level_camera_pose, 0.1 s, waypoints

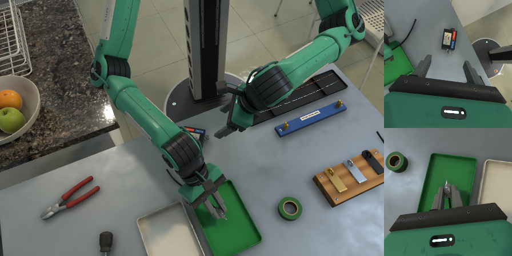R 34 811 247, 43 78 -45, -73 0 -69, 17. L 52 723 469, -49 86 12, 23 0 97, 75. Camera 1740, -4 85 53, 100 4 0
R509703312543578455427500431017 L513681367451586512523500597075

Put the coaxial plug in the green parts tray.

R511707309543578455428500431000 L513681368451587511522500597075
